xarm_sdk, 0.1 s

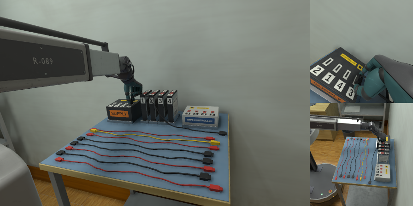R 818 121 111, 0 10 -99, 100 -1 0, 12, tips 15 25 122, 15 68 123, 6 36 85, -9 32 79, -18 32 70. Base. Camera 1 -329 386, 88 35 -31, 34 -94 -9
arm.set_servo_cartesian([817.6, 120.9, 110.8, 179.8, -5.9, 89.4])
arm.set_gripper_position(108)
arm.move_thumb(14.8, 25.2, 122.0)
arm.move_index(15.1, 68.2, 122.9)
arm.move_middle(6.2, 35.7, 85.1)
arm.move_ring(-9.2, 31.7, 79.0)
arm.move_little(-18.1, 32.0, 70.1)
base.move(0.0, 0.0, 0.0)

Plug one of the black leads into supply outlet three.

arm.set_servo_cartesian([817.4, 121.4, 109.6, 179.9, -5.8, 89.4])
arm.set_gripper_position(54)
arm.move_thumb(14.7, 30.2, 122.0)
arm.move_index(15.0, 64.4, 122.5)
arm.move_middle(6.0, 36.8, 87.3)
arm.move_ring(-8.7, 31.6, 78.4)
arm.move_little(-17.9, 32.3, 71.0)
base.move(0.2, 0.0, 0.0)
